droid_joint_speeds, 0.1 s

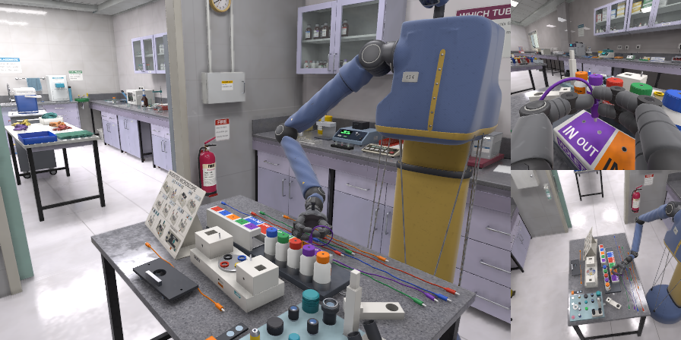R joints 17 50 -75 103 40 1 134, 692 -155 126, 86 51 -4, 51 -86 -4, 1, tips 0 -14 158, 15 4 160, -15 14 161. Torso joints 918. Base. Camera 1671 473 690, -71 -65 -27, -67 74 -1

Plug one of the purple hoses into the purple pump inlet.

[-0.04, -0.14, -0.02, -0.06, 0.21, -0.08, -0.03, 1.00, 0.000, 0.000, 0.000, 0.000, 0.000, 0.000, 0.000, 0.000, 0.000, -0.009, 0.000, 0.000, 0.00]
